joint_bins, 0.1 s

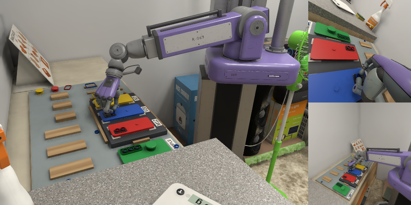R joints 78 78 22 36 -64 -75, 263 -496 51, 0 0 -100, 97 -26 0, 0, tips 18 35 104, 19 59 104, 7 32 72, -8 29 66, -17 31 59. Torso joints 696. Base. Camera 1094 -257 526, -89 -8 -45, -9 100 0

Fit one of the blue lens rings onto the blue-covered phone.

128 127 129 128 128 127 0 128 128 128 128 128 128 128 128 128 128 128 128 128 128 128 128 128 128 128
